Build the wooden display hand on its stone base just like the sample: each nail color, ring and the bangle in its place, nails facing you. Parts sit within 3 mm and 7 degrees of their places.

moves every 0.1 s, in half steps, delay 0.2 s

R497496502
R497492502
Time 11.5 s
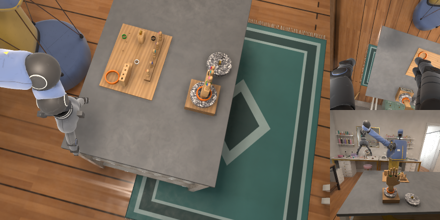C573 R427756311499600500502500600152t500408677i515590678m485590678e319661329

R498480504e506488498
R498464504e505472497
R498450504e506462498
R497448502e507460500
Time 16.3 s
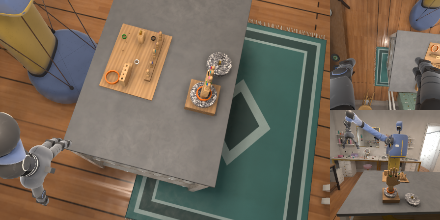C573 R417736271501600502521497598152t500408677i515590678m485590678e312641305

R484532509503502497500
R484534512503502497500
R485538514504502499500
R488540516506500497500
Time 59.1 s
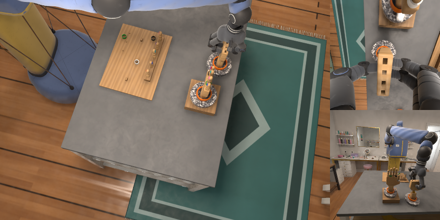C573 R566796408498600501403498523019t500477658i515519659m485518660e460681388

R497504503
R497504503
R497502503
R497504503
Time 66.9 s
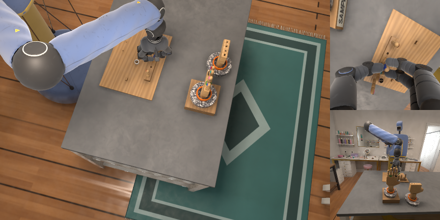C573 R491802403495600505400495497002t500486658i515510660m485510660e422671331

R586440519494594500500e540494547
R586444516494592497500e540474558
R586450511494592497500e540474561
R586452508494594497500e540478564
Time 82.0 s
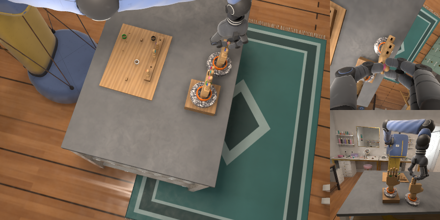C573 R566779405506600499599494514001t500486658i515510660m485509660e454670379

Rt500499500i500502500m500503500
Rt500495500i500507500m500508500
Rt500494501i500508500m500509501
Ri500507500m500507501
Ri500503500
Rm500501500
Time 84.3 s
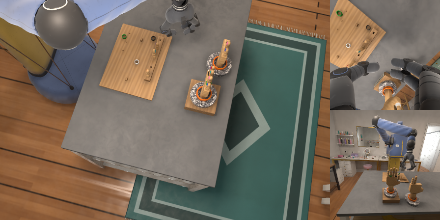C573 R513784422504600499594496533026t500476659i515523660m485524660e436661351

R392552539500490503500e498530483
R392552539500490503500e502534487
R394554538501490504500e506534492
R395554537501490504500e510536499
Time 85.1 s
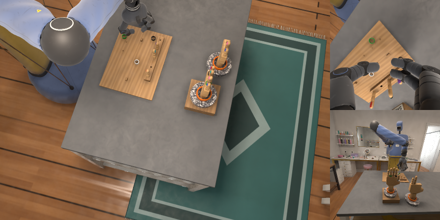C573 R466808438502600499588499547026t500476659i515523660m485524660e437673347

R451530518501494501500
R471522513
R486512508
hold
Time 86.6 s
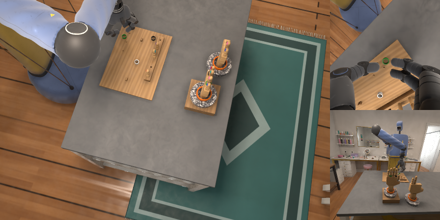C573 R450820444500600500585500552026t500476659i515523660m485524660e441682350

R500538506
R498534504e506526503
R500524503
R499516501
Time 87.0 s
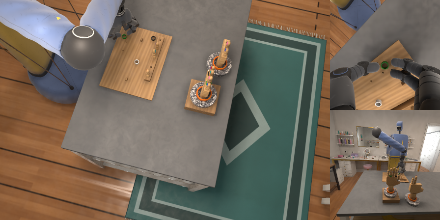C573 R450828445500600500585500552026t500476659i515523660m485524660e443688351

R497512503
R499506501
hold
Rt500499500
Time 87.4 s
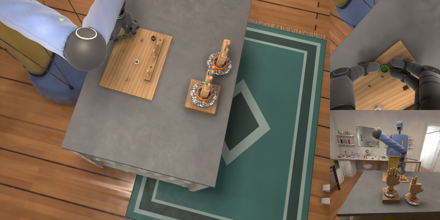C573 R450832445500600500585500552025t500476659i515523660m485523660e444691352

hold
Rt500506500i500496500m500496500
Rt500505500i500495500m500495500
Rt500504500i500495500m500495500
R497500503t500503500i500495500m500495500
Ri500495500m500495500
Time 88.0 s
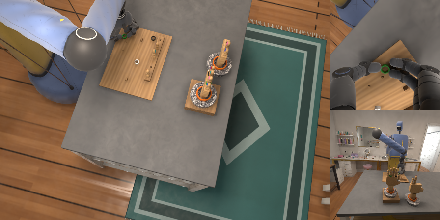C573 R450832445500600500585500552017t500480658i515520660m485520660e444691351

Rt500497500i500495500m500501500
Ri500495500m500501500
Ri500495500
Ri500495500
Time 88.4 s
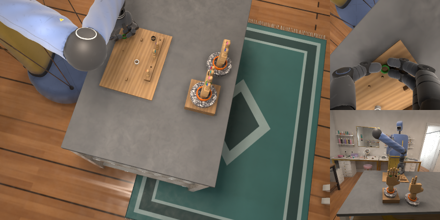C573 R450832445500600500585500552014t500479658i515514660m485518660e444691351

Ri500495500
Rt500503500i500500499m500499500
Rt500505499i500500499m500497499
hold
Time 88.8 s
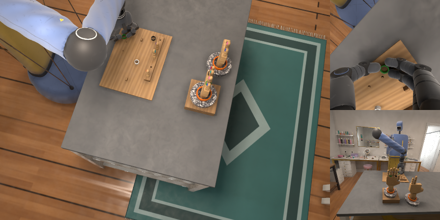C573 R450832445500600500585500552013t500478658i515509660m485518660e444691351

Ri500499500m500497499
hold
Rm500496499
Rt500503499
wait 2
R500482503
R504462502
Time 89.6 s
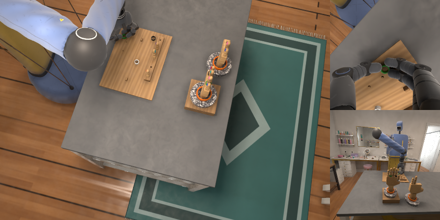C573 R450832445500600500585500552010t500481658i515508659m485518660e444691351

R529442493500502500500
R557428483500506500500e477446481
R585422474499510501500e478444485
R598426470499512501500e479450486
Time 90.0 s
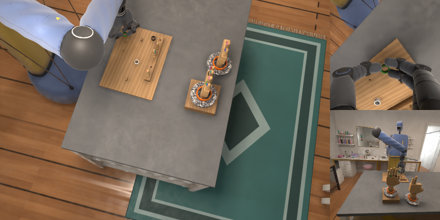C573 R452826445500600500585500552009t500481658i515508659m485518660e442686350

R603430468500512500500e481460488
R606432468500510500500e487462498
R608434466499510499500e493466504
R606436468499510499500e498472510
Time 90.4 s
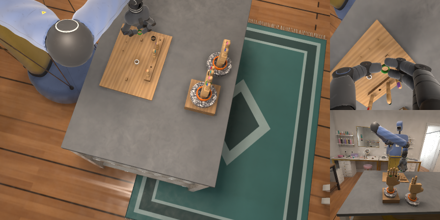C573 R471811438500600500589500545009t500481658i515508659m485518660e437674347

R608436466499512499500e502476514
R609438465499512499500e509478522
R609440465499510499500e513478529
R608442466499510499500e518480538
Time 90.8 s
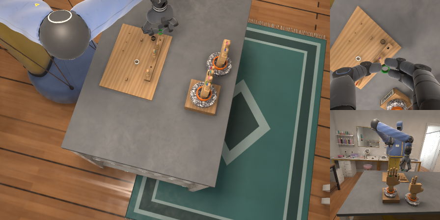C573 R498795429499600500593501537009t500481658i515508659m485518660e437667349

R609446465497512497500e524488543
R612444465497512497500e528490551
R612446465499512499500e533494559
R612448465499512499500e538500571
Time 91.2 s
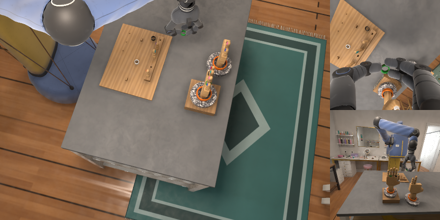C573 R523783421499600500596501529009t500481658i515508659m485518660e440662357

R610456466497512497500e542506581
R606462468497512497500
R590472471497510497500
R570486479497508497500
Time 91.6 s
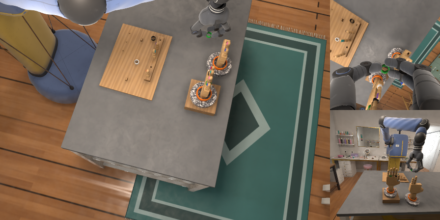C573 R545773414498600501598501521009t500481658i515508659m485518660e448661372

R543500488
R521508494497502497500
R506508497
hold
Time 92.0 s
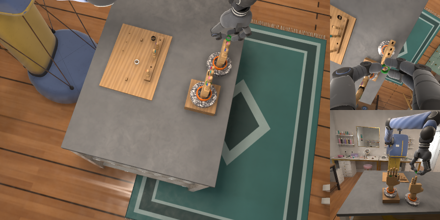C573 R565769407499600501599501514009t500481658i515508659m485518660e456666388

hold
R496498504499500499500
Ri500499500m500495498
hold
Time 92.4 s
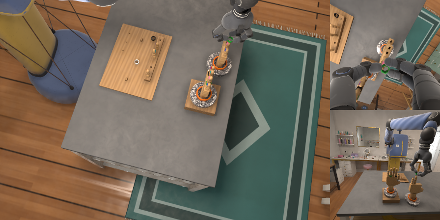C573 R566770407500600500599500513009t500481658i515508659m485518660e457667389

hold
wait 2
R496498501
hold
hold
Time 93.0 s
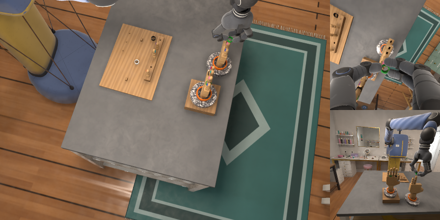C573 R566770407500600500599500513009t500481658i515507659m485518660e456667388

hold
R497506503
R496514501
R497518500
R499516501
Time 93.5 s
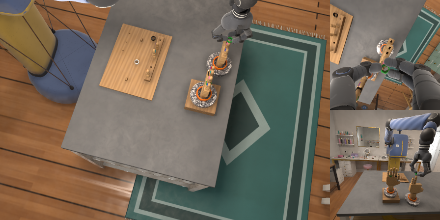C573 R566771407500600500599500513009t500481658i515507659m485518660e456667388

R497514503
R497514503
R497520503
R497526503e511520515
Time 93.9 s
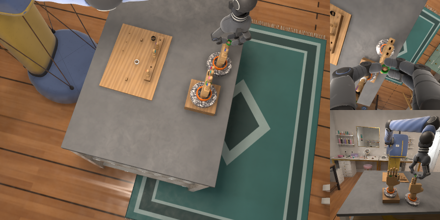C573 R566776406500600500599500513009t500481658i515507659m485518660e457670387

R496534501e512524513
R497538503
R497540503
R499534501
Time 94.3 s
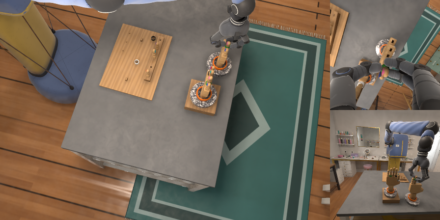C573 R566783406500600500599500513009t500481658i515507659m485518660e458672387

R499524501
R497512503
R497502503
hold
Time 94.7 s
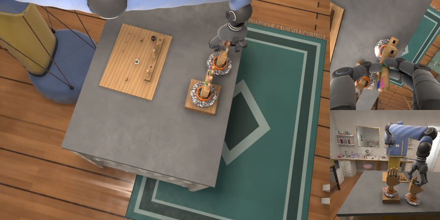C573 R566790406500600500599500513009t500481658i515507659m485518660e459677386

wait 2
R497498503t500502500m500496498
Rt500501500m500499499
Rt500499500i500501500m500501500
Rt500498499i500503500m500502500
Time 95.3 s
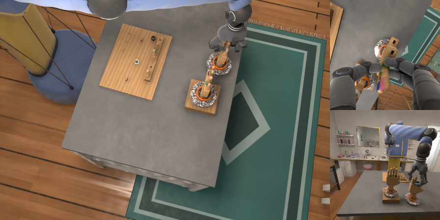C573 R566791406500600500599500513009t500481658i515507659m485518660e458678386

Rt500496499i500504500m500503500
Rt500495500i500505500m500505500
Rt500497501i500511501m500503500
Rt500500501i500510501m500500499
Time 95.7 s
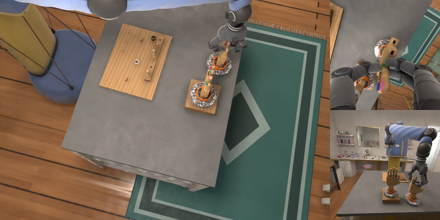C573 R566791406500600500599500513012t500480658i515509659m485520660e458678386

Ri500508501m500499500
Rm500499500
R497494503
R497482503
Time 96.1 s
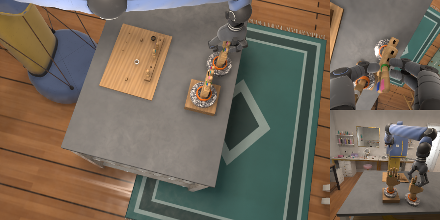C573 R566791406500600500599500513022t500477659i515520660m485522660e458678386

R497464503
R496434501
R494412503t500499500
R490416504500496500500e499460523
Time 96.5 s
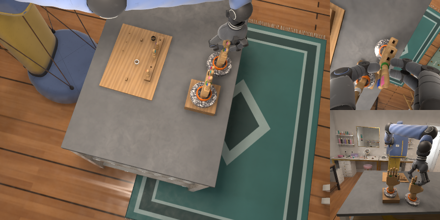C573 R566789406500600500599500513022t500477659i515521660m485522660e458676386

R486434505500486503500
R467460506500460503500
R450484508501436501500
R436500507501420501500
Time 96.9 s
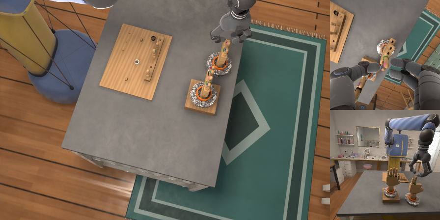C573 R564770407500600500598500518023t500476659i515521660m485522660e455665387

R426508508501414501500e468460459
R423514511501412501500
R424516512503412503500e472490452
R423520511504412502500e474500448
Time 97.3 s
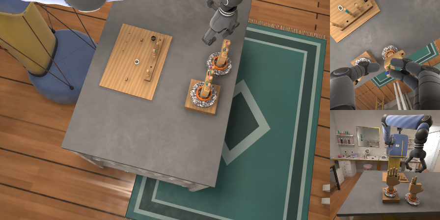C573 R552770408499600500573500569023t500476659i515522660m485522660e448655376

R423526508504412502500e475512444
R422526509504412502500e477510451
R423528511504412502500e478512455
R424530512503410500500e478516455
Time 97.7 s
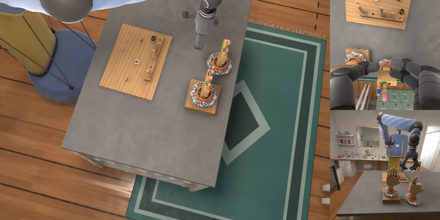C573 R535775410498600502513499599023t500476659i515522660m485522660e440652363

R423532511504410499500e479514459
R423534511506412500500e481526455
R425534510506412500500e482524460
R426538508504412499500e482518465
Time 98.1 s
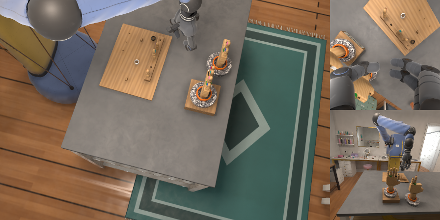C573 R520781411497600503454497589023t500476659i515522660m485522660e434653353

R426540511504414499500e485532463
R430542510504418499500e489530470
R439540507504424499500e490522477
R452536506504436499500e493540471
